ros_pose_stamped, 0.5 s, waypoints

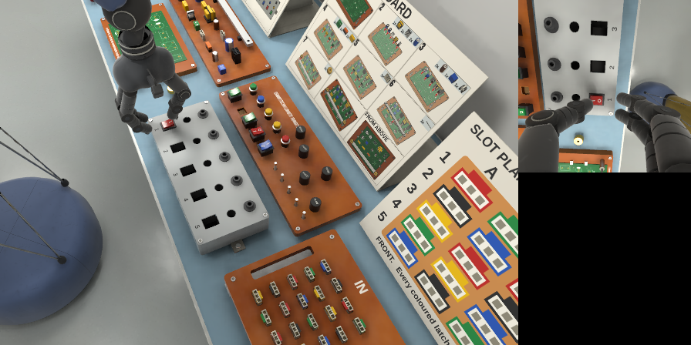R 533 -426 85, 0 0 -100, -99 13 0, 38, tips 0 -31 177, 15 29 178, -15 29 178. Base. Camera 393 -1055 779, 30 48 -83, 85 -52 1
pose: {position: {x: 0.5329, y: -0.4264, z: 0.0847}, orientation: {x: -0.660, y: 0.752, z: 0.000, w: 0.003}}
gripper: {position: 0.0377}
thumb: {thumb_x: 0.0000, thumb_y: -0.0309, thumb_z: 0.1768}
index: {index_x: 0.0152, index_y: 0.0293, index_z: 0.1784}
middle: {middle_x: -0.0152, middle_y: 0.0292, middle_z: 0.1782}
base: {forward: 0.0000, left: 0.0000, turn_left: 0.000}

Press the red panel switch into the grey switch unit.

pose: {position: {x: 0.5142, y: -0.4240, z: 0.0685}, orientation: {x: -0.660, y: 0.752, z: 0.002, w: 0.002}}
gripper: {position: 0.0378}
thumb: {thumb_x: 0.0000, thumb_y: -0.0302, thumb_z: 0.1767}
index: {index_x: 0.0152, index_y: 0.0295, index_z: 0.1783}
middle: {middle_x: -0.0152, middle_y: 0.0293, middle_z: 0.1781}
